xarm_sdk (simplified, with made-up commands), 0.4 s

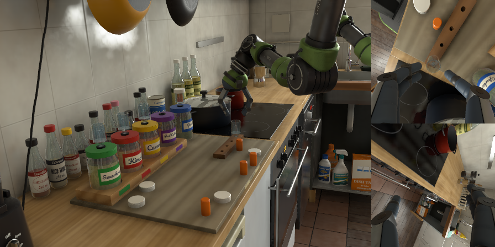R 352 -424 229, 61 -44 -65, 53 -38 76, 126, tips 0 -75 146, 12 74 147, -12 74 147. L 492 -34 120, 0 0 -100, 83 56 0, 45, tips 0 31 146, 12 -30 147, -12 -30 146. Base. Camera -113 1100 460, 57 -77 -28, -81 -58 -6
right.set_servo_cartesian([351.7, -423.9, 229.1, 130.7, 0.1, 54.2])
right.set_gripper_position(850)
right.move_thumb(0.0, -74.9, 145.6)
right.move_index(11.5, 73.7, 146.7)
right.move_middle(-11.5, 73.7, 146.7)
left.set_servo_cartesian([491.6, -33.6, 120.1, -179.9, 0.2, 124.3])
left.set_gripper_position(301)
left.move_thumb(0.0, 31.5, 145.6)
left.move_index(11.5, -30.4, 146.8)
left.move_middle(-11.5, -30.2, 146.5)
base.move(0.0, 0.0, 0.0)

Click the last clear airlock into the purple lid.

right.set_servo_cartesian([351.6, -424.1, 229.1, 130.6, 0.1, 54.2])
right.move_index(11.5, 73.6, 146.7)
right.move_middle(-11.5, 73.6, 146.8)
left.set_servo_cartesian([492.2, -32.2, 102.7, -179.9, 0.1, 124.8])
left.set_gripper_position(304)
left.move_thumb(0.0, 31.5, 144.9)
left.move_index(11.5, -30.7, 146.4)
left.move_middle(-11.5, -30.5, 146.1)
